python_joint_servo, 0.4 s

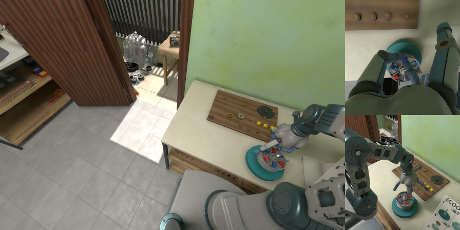R joints 60 -62 -1 133 7 42 134, 436 -167 932, 10 -9 -99, -73 -68 -1, 10, tips 0 -13 157, 107 0 151, 0 16 158, -107 0 151. Torso joints 582. Base. Camera 5 192 1543, 51 23 -83, 41 -91 0
arm.servo_j([1.043, -1.075, -0.018, 2.326, 0.123, 0.736, 2.334])
arm.gripper.move(0.010)
arm.move_thumb(0.000, -0.013, 0.157)
arm.move_index(0.107, 0.000, 0.151)
arm.move_middle(0.000, 0.016, 0.158)
arm.move_ring(-0.107, 0.000, 0.151)
torso.move(0.582)
base.move(0.000, 0.000, 0.000)

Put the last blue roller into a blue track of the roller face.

arm.servo_j([1.174, -1.176, -0.076, 2.407, 0.174, 0.723, 2.465])
arm.gripper.move(0.000)
arm.move_thumb(0.000, -0.009, 0.155)
arm.move_middle(0.000, 0.009, 0.155)
